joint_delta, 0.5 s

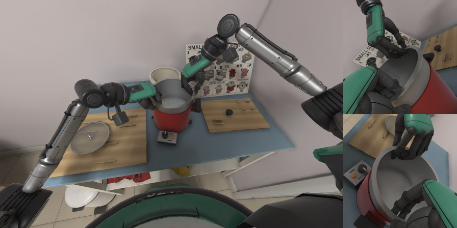R joints 68 51 -53 106 92 -88 -30, 446 -160 208, -4 -20 -98, 18 96 -20, 3, tips 16 38 124, 24 55 125, 6 56 124, -9 41 58, -21 39 53. L joints 25 30 -29 128 53 -68 -8, 410 -5 181, 18 -30 -94, -46 82 -35, 0, tips 18 -39 124, 26 -53 126, 4 -52 125, -12 -56 121, -27 -65 109. Torso joints 315. Base. Head -9 48. Camera 103 -12 514, 61 -10 -79, -16 -99 1

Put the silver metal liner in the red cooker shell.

R500502500501499498501497t506544471i495477488m498478487r499503498l500501499 L497501501502500505498515t497510500i495488499m500489500r500489500l500489500 B500500500
